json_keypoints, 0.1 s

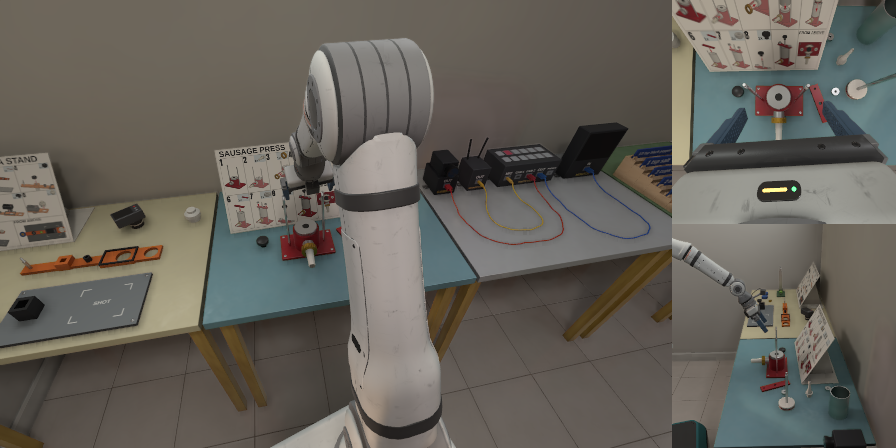R 652 -123 269, 49 -14 -86, -17 -98 6, 110. Base. Camera -2 114 775, 66 -32 -67, -44 -90 0
{"arm": {"points": [593.1, -106.2, 372.1, 663.5, -59.2, 265.1, 640.9, -186.9, 273.0]}, "base": [0.0, 0.0, 0.000]}

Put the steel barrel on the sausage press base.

{"arm": {"points": [651.1, -127.7, 373.7, 707.7, -79.7, 259.2, 688.4, -207.8, 269.7]}, "base": [-0.3, 0.0, 0.000]}
